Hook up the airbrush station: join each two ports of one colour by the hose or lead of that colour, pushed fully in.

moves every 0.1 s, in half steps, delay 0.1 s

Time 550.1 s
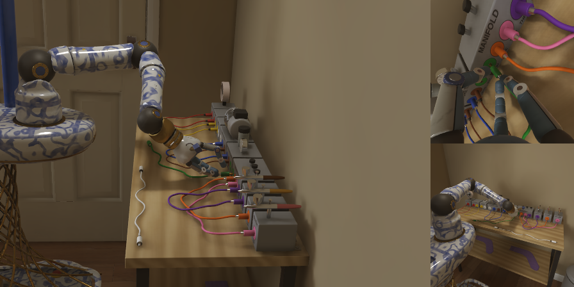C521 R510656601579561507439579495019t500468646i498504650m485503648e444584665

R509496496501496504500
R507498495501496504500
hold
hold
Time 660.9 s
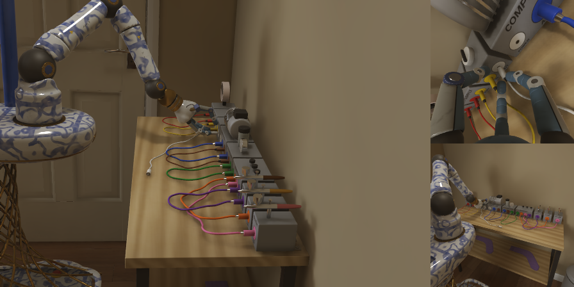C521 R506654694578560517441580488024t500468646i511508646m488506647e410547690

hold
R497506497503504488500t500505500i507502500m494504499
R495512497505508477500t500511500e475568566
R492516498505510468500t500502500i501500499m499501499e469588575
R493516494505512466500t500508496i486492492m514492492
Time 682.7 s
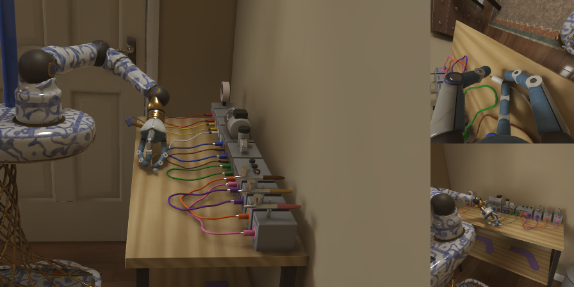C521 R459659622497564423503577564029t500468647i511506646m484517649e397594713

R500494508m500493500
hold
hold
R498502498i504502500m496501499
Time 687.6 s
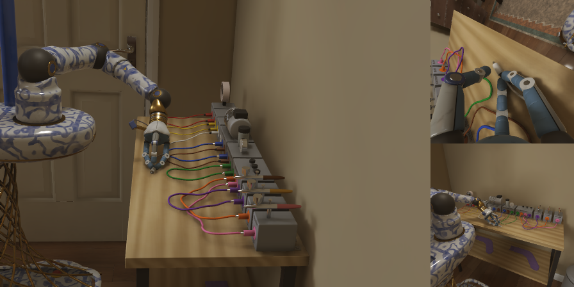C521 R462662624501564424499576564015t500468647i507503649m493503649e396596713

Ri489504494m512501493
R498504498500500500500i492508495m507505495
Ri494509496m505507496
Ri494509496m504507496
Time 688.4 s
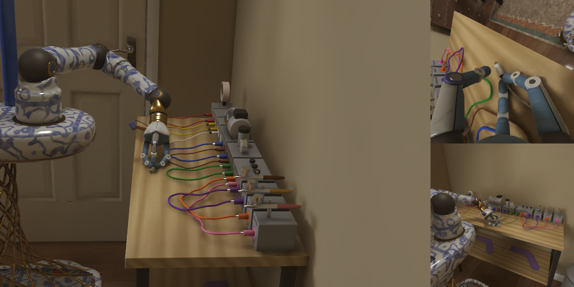C521 R462663624501564423499577564017t500468647i506506644m494506644e396597713

R498502498i492499500m506495500
R500486502i492498499m506495499
R499470504i492498498m507495498
R497464505i491497496m509495496
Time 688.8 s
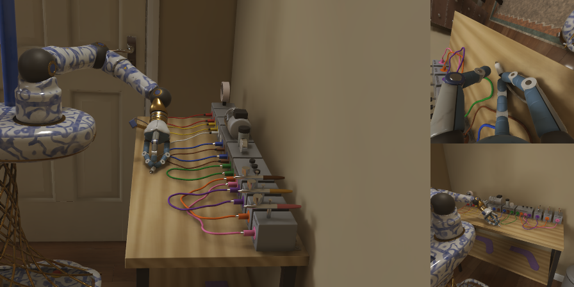C521 R463660625501564423499577564015t500468647i506504647m493503647e396596713

R499470504i491497494m510495494
R500484502i494500496m509498495
Ri496503497m507502496
Ri496506497m506505497
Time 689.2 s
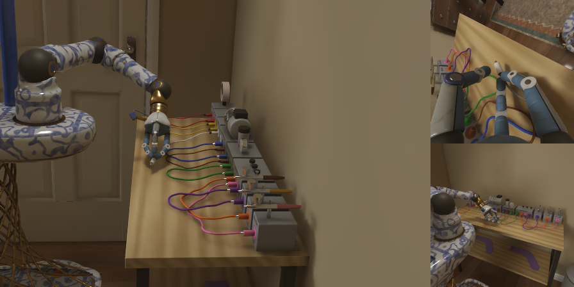C521 R462655626501564423499577564014t500468647i507502647m494501647e395592714

Ri495506497m504507497
hold
hold
hold
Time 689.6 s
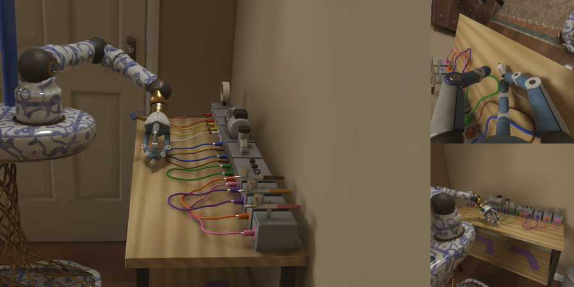C521 R462655626501564423499577564020t500468647i507509646m494508646e395592714

R503482507496494499500
R509464516492488500500
R510462521488480499500
R509468522486472499500e437528517
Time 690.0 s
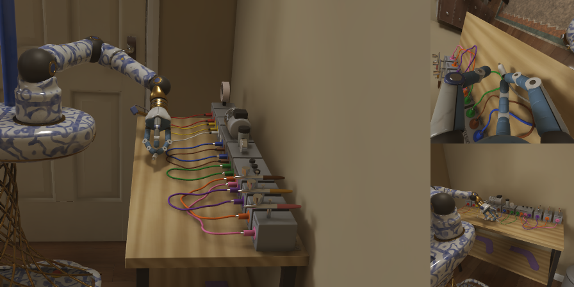C521 R464650629506561421495579561021t500468647i507509646m493509646e392591715

R511470527484468497500e431534516
R512474529484468497500e434532512
R516478532487466495500e437528509
R518480532489466496500e441530506
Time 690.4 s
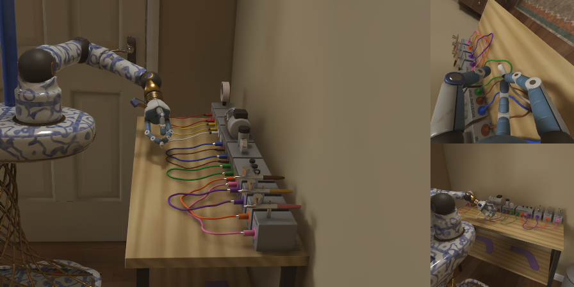C521 R468642637529550418483587547021t500468647i507509646m493509646e376593719

R519482535489466496500
R519484535489464494500
R520484533491464494500
R520486533493466494500
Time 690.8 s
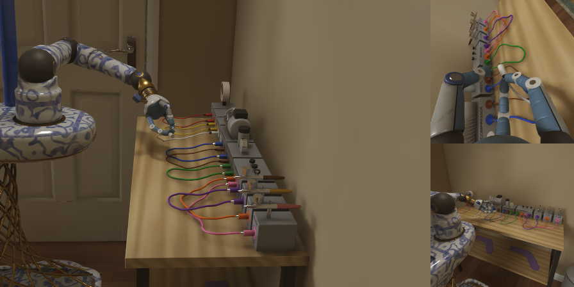C521 R473638645552542425476591534021t500468647i507509646m493509646e365593719

R520488533493466494500
R521488535495464493500
R523492534497462495500
R525498534497462495500
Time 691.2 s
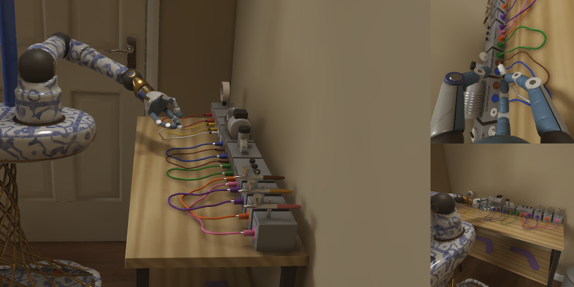C521 R478635653569537438473593524021t500468647i507509646m493509646e360590719

R525502534498464498500
R523506534500464500500
R526512532502462500500
R526516532502462502500e547456490
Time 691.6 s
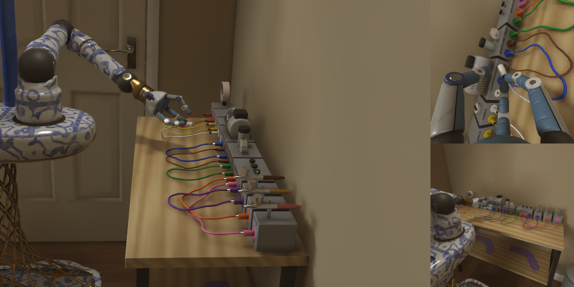C521 R484636662584535458468594515021t500468647i507509646m493509646e363578718

R526518532501462504500e556456486
R526520530503464505500
R527522528503464507500
R527526526503462507500
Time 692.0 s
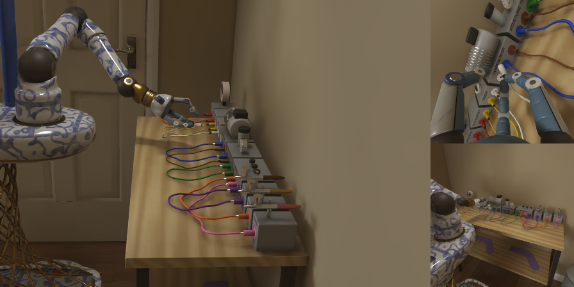C521 R491640672591539485462592505021t500468647i507509646m493509646e379564713

R524528523502462509500
R521532519501464513500
R520538512501466515500
R518542504499470514500
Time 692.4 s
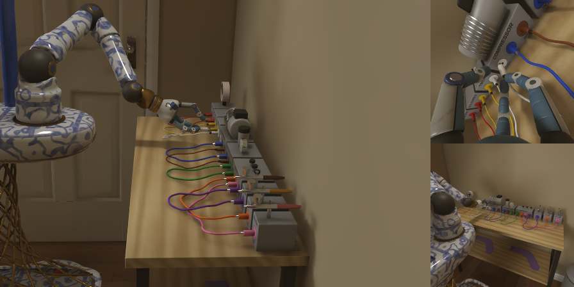C521 R495646678589545507456589496021t500468647i507510646m493509646e391561709

R516542499500478510500
R516538499501486506500
R509524498
R501510496
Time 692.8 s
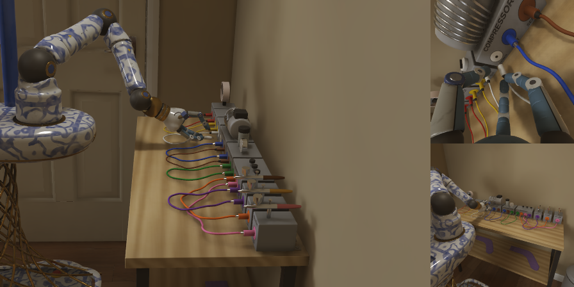C521 R499654679584550519451586489021t500468647i507510646m493509646e403564705

R499502496
hold
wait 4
R499500496
hold
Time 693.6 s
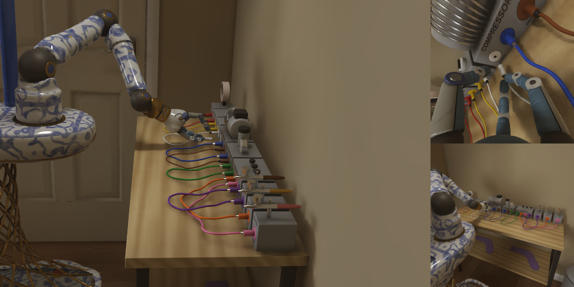C521 R499655679584550519451586489021t500468647i507510646m493509646e404565705

R499500496
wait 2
R506494493
R512490492
R516490493
R518494494
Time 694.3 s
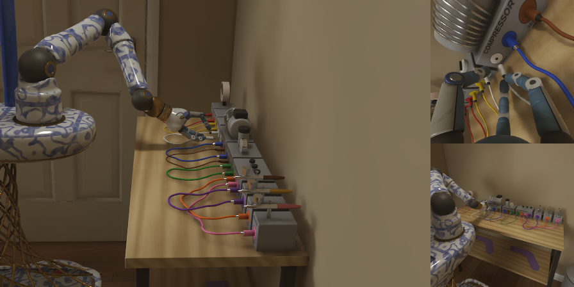C521 R500653678584550519451586489021t500468647i507510646m493509646e405564704

R513500497
R508504500
hold
hold
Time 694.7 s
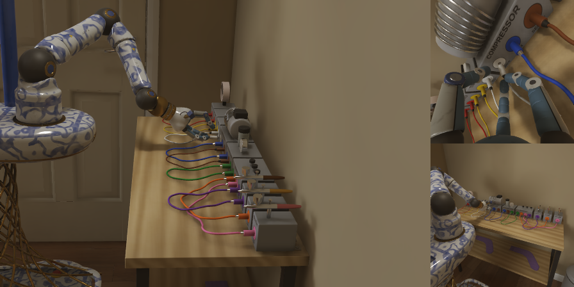C521 R504653679584550519451586489021t500468647i507510646m493509646e406564703

hold
R500502498
R502504500
R502506500
R504506501
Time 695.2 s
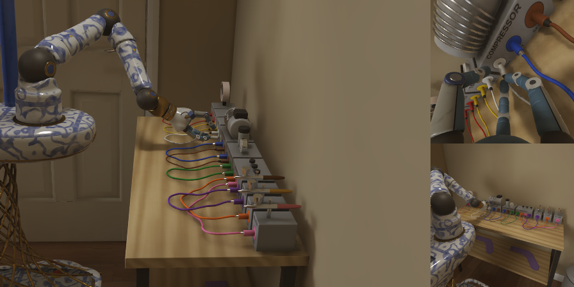C521 R504653679584550519451586489021t500468647i507510646m493509646e407564703

R504506501
R504506501
R504504499500498500500
R507500495
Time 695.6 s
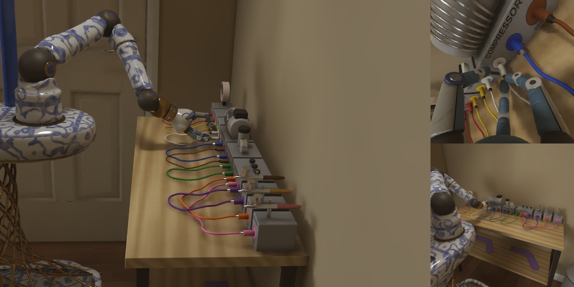C521 R505654680584551519451586489021t500468647i507510646m493509646e407565703

R508498491500494498500
R508498490500488498500
Ri497486498m503487499
Ri499485499m501485500
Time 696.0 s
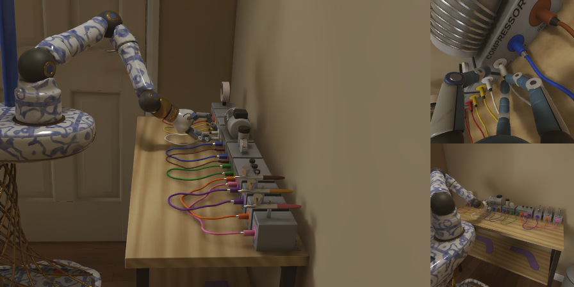C521 R506654680583550523452586486023t500468647i507511646m493511646e409566702

Ri499485499m501485499
Ri497490498m503494498
Ri498502499m502503499
Ri503510501m496510501
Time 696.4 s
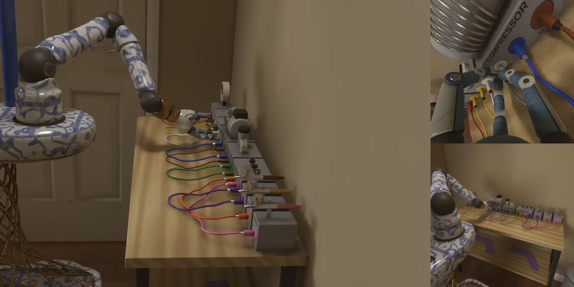C521 R507654679583550524452586486017t500468647i507495645m493495646e410566701

Rm496510501
Ri505508501m496507501
hold
hold
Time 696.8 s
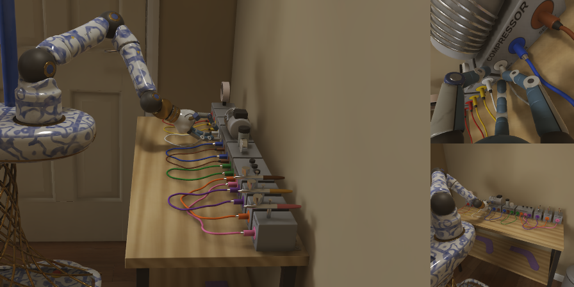C521 R507654679583550524452587486020t500468647i510504646m490505646e410566701

hold
hold
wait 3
R497506497504506493500t500506500i506504500m494504500
R495510497505514485500t500511500
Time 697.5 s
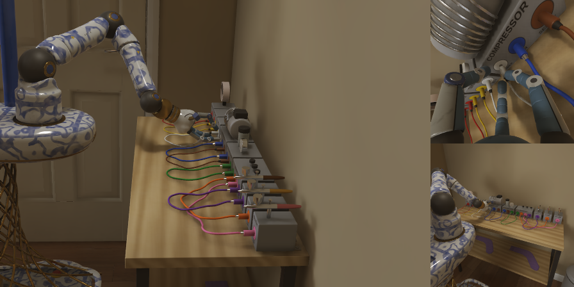C521 R507654679584549524453587486023t500469647i512507647m488507647e410566701

R493514496504518480500t500504498i499499497m501499497e465552538
R493514494503518478500t500501500i502501500m497501500
R493512494502516480500t500501500i501501500m499500500
R495510497501514484500t500510497i491495496m509495495
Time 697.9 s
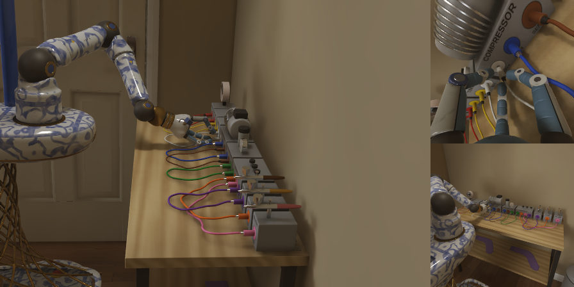C521 R506656679592537514464593494024t500475646i515508645m485509646e405575707

Rt500520492i478488487m523487486
R499502496501504496500t500523488i472484480m528484480
R499500494t500494504i511507505m489507505
Rt500487507i514512507m486512507
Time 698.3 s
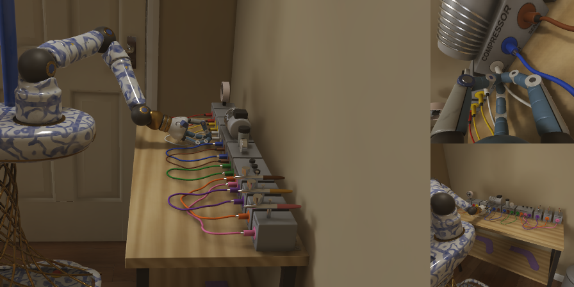C521 R505657679594531510469595497000t500491640i507501641m493500640e402581710

Rt500485507i515513507m484514507
R499500496t500495502i507506503m492506503
Ri500500499m499500500
Rt500505499i495497499m504497499
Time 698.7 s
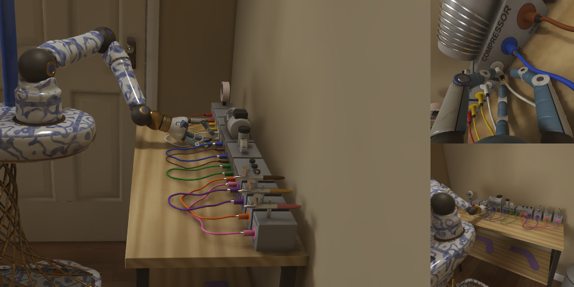C521 R505657679595531510469595497031t500478647i521513648m479513647e402581710

R497500493t500507499i491494499m509494499
R498498491i490494500m510494500
Rt500505500i495497500m505497500
Rt500504501i496497500m505497500
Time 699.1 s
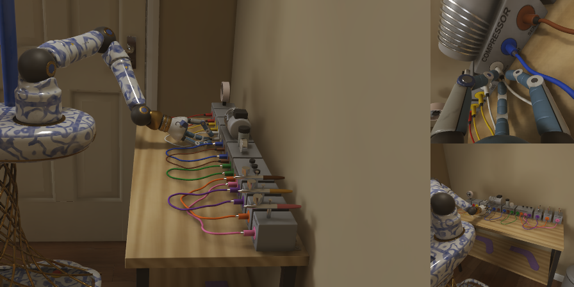C521 R505657678595531510469595497013t500485646i512507647m487507647e402581710

Rt500504500
Rt500507496i489493494m511493494
R502498498t500502499i499499499m501499499
R506498501t500499501i500501500
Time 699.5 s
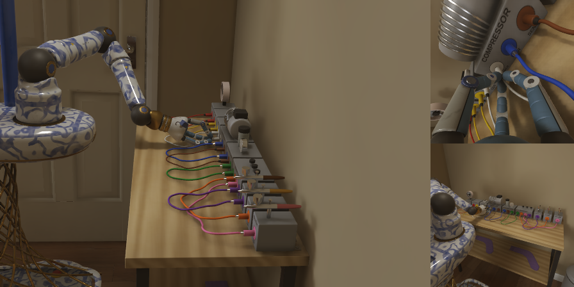C521 R505657678595531510469595497003t500491645i509503646m491504646e402581710

R508498502i498501499m502500499
R512498501t500503498i491496496m509496496
R515498499t500509495i486492492m514492492
R519498498i485492492m515492492
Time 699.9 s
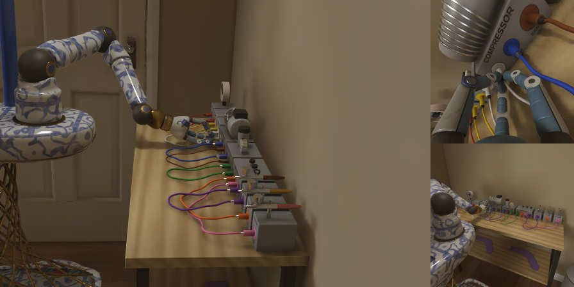C521 R507656679594531509469595497005t500490646i509505646m491505646e402580710

R523500499t500509495i484492491m515491491
R524500501t500505498i489494495m510494495
R523498499t500502500i493496497m507496497
R529498500
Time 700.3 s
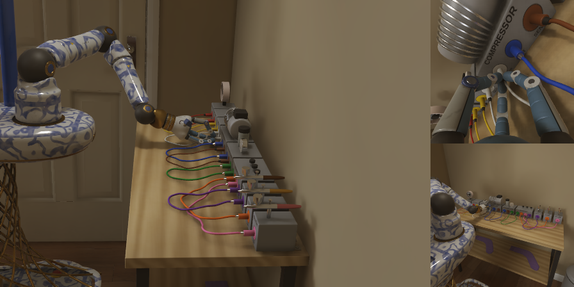C521 R508656679594532509468595496004t500492645i509506646m490506646e403580709

Rt500501499
R525500499
R511502496
R497504495i493494497
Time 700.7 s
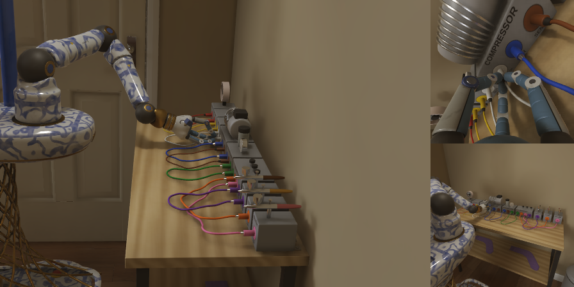C521 R508656679594532509468595497005t500492645i509507646m490507646e403580709

R491504496
R489502496m509495496
Rt500503499i491495495m510495495
R495500495t500504499i490495495m511495494
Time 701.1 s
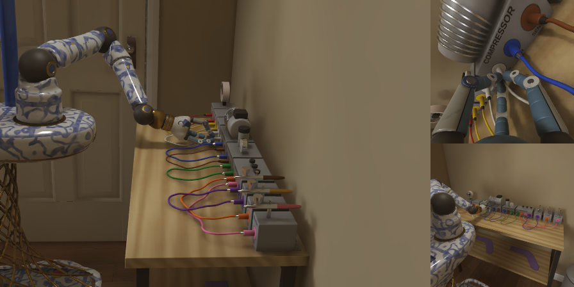C521 R507657679594531509469595497003t500492644i509504646m490504647e402581710

R495500495t500504498i489495494m512495493
Rt500505497i488495493m514494492
Rt500492500i504502500m498501500
Rt500479499i507505500m496503500
Rt500481497i509506500m495504501
Rt500482500i504503500m497503500
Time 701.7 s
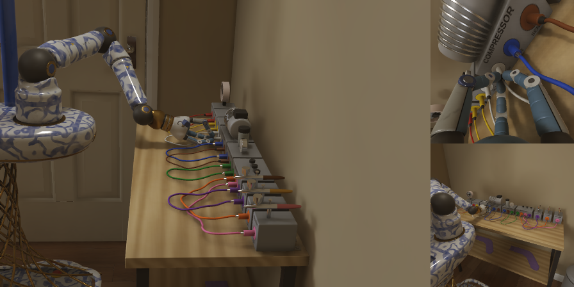C521 R507657679595531510469595497011t500484644i511504646m488504647e402581710

Rt500492503i499500501m500501500
Rt500497504i497499501m502500500
Ri497499500
Rm502500500
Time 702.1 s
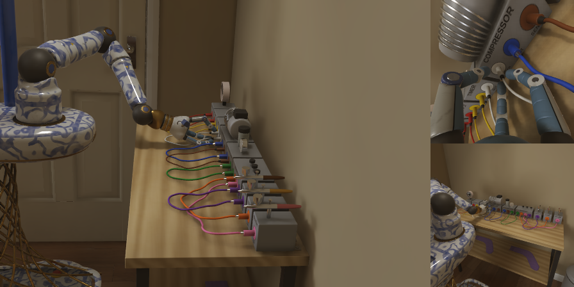C521 R506657679595531510469595497026t500468646i514507647m486507647e402581710

hold
Ri499500500
Rt500499500
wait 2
R497496495498500510500
R497494497498500520500
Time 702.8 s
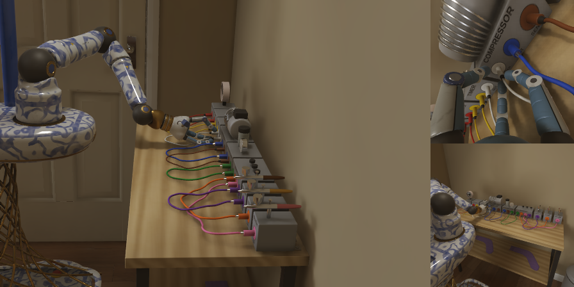C521 R506657679594532510468595497024t500468646i512507647m488507647e402581710

R495492495498500526500
R495492495498500528500
R495490495498500530500
R495490497496498530500
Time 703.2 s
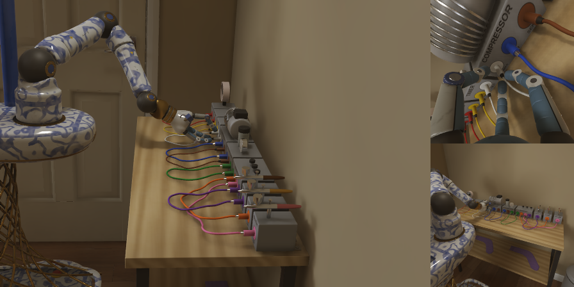C521 R505655679586550509450587495024t500468646i512507647m488507647e404566705

R497492497496498526500
R497494497498500520500
R498496498
R498498498
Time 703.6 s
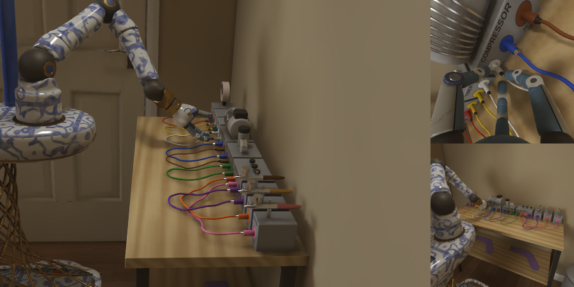C521 R505654679577564508437577493024t500468646i512507647m488507647e408552696

hold
hold
R491478496t500507500i510506500m489506500
R480454496t500501500i515509500m485509500
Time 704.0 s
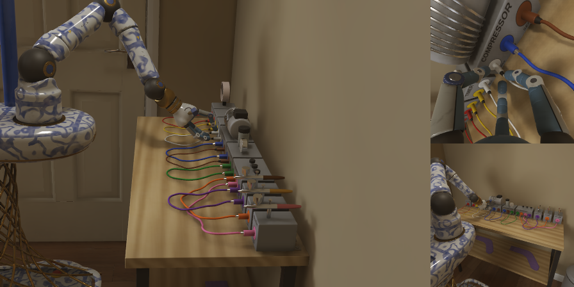C521 R505653679576564508436577493024t500468646i512507647m488507647e408551695

R471434494t500494500i518511500m482510500
R467420493t500486500i518510500m483510500
R461416492t500484500i517510500m483510500
R457416491t500483500i517510500m483510500
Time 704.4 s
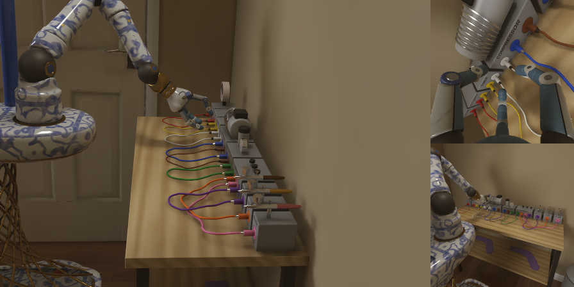C521 R498638678577564508436577493060t500461647i533519647m468519647e399538690

R457414493t500483500i516509500m484509500
R457414493t500484500i515509500m485508500
R457416493500500500500
R459422491m495503499
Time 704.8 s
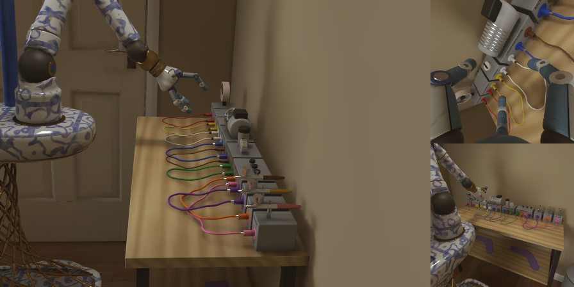C521 R488617677576564508436577493107t500438647i553531647m447530647e380519673

R467436493
R475450495
R485470495
hold
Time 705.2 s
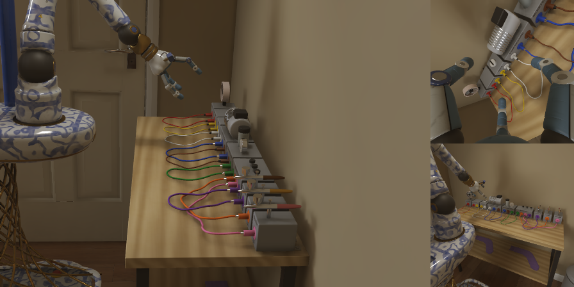C521 R482607676576565508436576494111t500437647i555532647m445531647e371514664

hold
hold
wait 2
R495494497
hold
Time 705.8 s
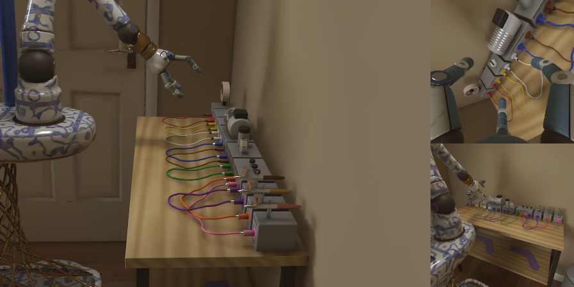C521 R483607676576564508436577493111t500437647i555532647m445532646e370514664

hold
R495496497
hold
hold
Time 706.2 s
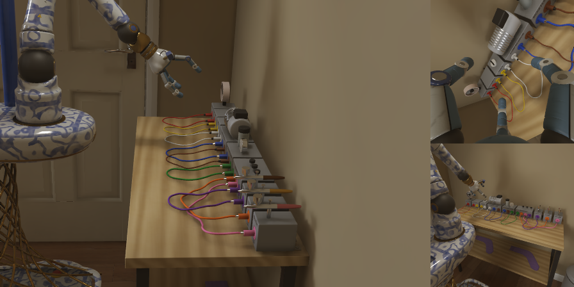C521 R482607677576564508436577494111t500437647i555532647m445532646e370514664

hold
hold
hold
hold
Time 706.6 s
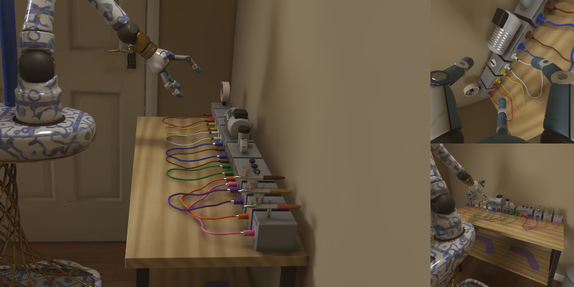C521 R482607677576564508436577493111t500437647i555532647m445532646e370514664

done
